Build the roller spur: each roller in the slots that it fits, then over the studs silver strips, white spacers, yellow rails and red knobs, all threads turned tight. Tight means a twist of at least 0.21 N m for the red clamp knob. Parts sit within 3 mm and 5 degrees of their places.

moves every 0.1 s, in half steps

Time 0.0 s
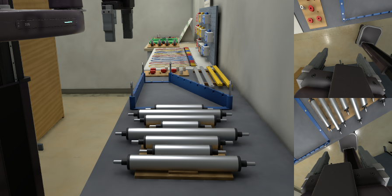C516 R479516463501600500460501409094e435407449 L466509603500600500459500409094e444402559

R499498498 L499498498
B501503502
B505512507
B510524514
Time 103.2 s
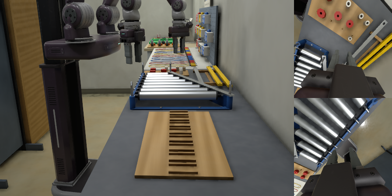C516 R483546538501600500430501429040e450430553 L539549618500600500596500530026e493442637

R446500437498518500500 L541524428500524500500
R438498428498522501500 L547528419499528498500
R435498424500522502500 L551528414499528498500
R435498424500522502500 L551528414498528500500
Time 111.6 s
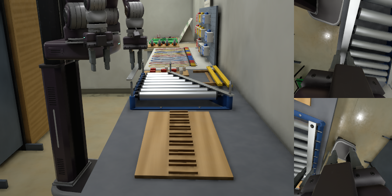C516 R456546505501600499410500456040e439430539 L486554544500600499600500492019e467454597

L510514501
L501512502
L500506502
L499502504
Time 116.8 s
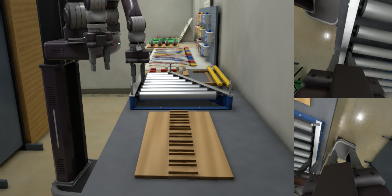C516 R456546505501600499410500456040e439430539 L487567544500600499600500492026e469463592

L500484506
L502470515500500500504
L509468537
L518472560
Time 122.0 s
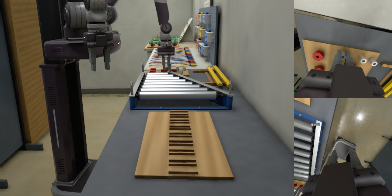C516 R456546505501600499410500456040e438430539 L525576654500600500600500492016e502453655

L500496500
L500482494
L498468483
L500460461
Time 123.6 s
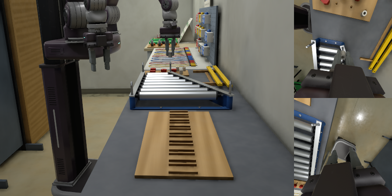C516 R456546505501600499410500456040e439430539 L525547594500600500600500492016e486441625

L500488477
L499494489
hold
L498498500
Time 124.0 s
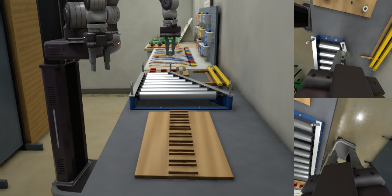C516 R456546505501600499410500456040e439430539 L525546592500600500600500492016e486442624

L500498502
hold
hold
hold
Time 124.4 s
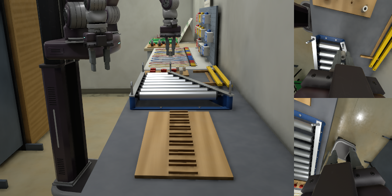C516 R456546505501600499410500456040e438430539 L525546592500600500600500492016e486442624

hold
hold
L497498503
hold
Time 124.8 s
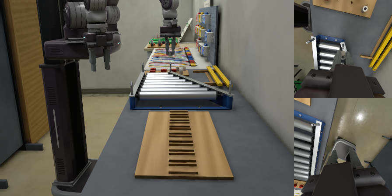C516 R456546505501600499410500456040e438430539 L525546592500600500600500492016e486442624

hold
hold
hold
hold
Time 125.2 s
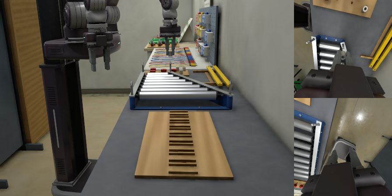C516 R456546505501600499410500456040e438430539 L525546592500600500600500492016e486442624

hold
L500512502
L500526502
L500528502
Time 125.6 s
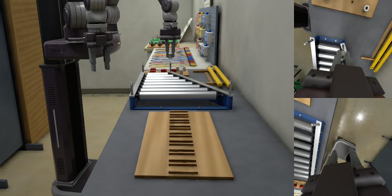C516 R456546505501600499410500456040e439430539 L525549592500600500600500492016e487443623

L500524500
L498518501
L498514501
L498510501
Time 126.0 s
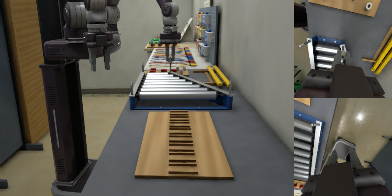C516 R456546505501600499410500456040e439430539 L525554592500600500600500492016e488446622

L500510502
L500512502
L500512502
L498508501
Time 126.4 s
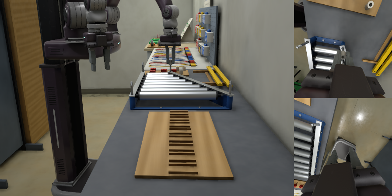C516 R456546505501600499410500456040e439430539 L525557592500600500600500492016e489447621

hold
hold
hold
L499510504
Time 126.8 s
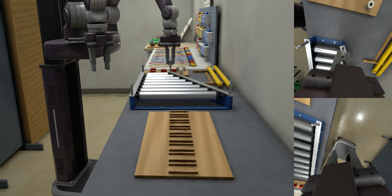C516 R456546505501600499410500456040e438430539 L525557592500600500600500492016e489448621

L499522504
L500528502
L498526501
L498518501
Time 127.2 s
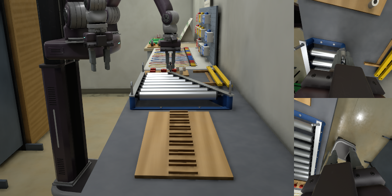C516 R456546505501600499410500456040e439430539 L525563592500600500600500492016e492451619

L500512502
hold
L500502502
hold
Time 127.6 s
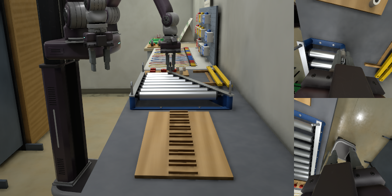C516 R456546505501600499410500456040e438430539 L525565592500600500600500492016e492452619

hold
hold
L497498503500500500514
hold
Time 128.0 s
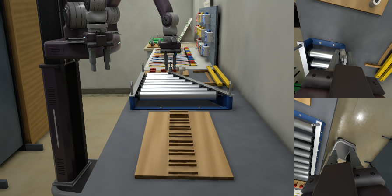C516 R456546505501600499410500456040e438430539 L525565592500600500600500492030e492452619

hold
hold
L500490502
L500474502
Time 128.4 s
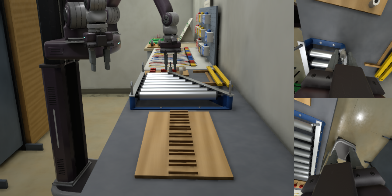C516 R456546505501600499410500456040e438430539 L525563592500600500600500492030e492452619

L500456502
L499438504
L502428517500510500500
L507424539500524500500
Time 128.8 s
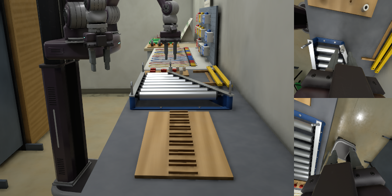C516 R456546505501600499410500456040e439430539 L526550594501600499599499486030e488444623

L513442563500536500500
L518478585500544500500
L520508598502546500500
L522526601502546500500
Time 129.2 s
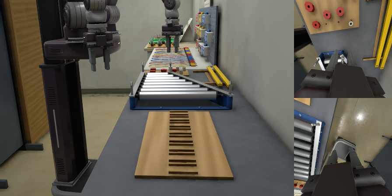C516 R456546505501600499410500456040e438430539 L530546612501600499590499456030e487439633

L522532599502546500500
L520534598502546500500
L520534598502546499500
L520534600500548498500
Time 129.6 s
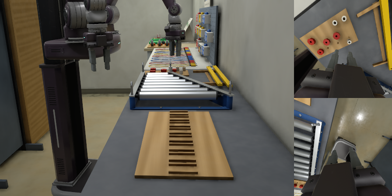C516 R456546505501600499410500456040e438430539 L535554632500600499570499429030e493442642

L519532596500546498500
L517532587502542499500
L514528574502534499500
L510524556502526500500
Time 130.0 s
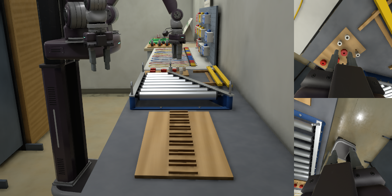C516 R456546505501600499410500456040e438430539 L539560649500600499547499412030e499446652

L507518539502518500500
L503514521502508499500
L499508510
L499504504
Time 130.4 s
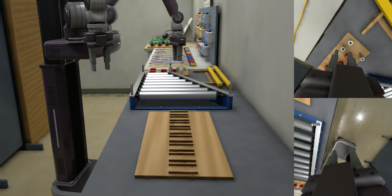C516 R456546505501600499410500456040e438430539 L540563653501600500542500409030e501448654

hold
hold
hold
L498516501
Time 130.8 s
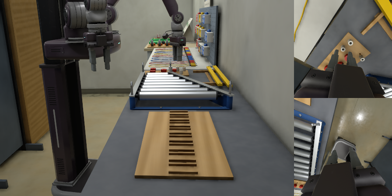C516 R456546505501600499410500456040e438430539 L540564653501600500542500409030e501449654

L498532500
L500544500
L498548500
L498538501
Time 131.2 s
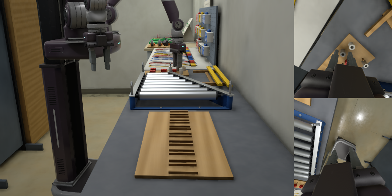C516 R456546505501600499410500456040e439430539 L540572653500600500543500410030e506455654

L500524502
L498512501
L496506499
hold
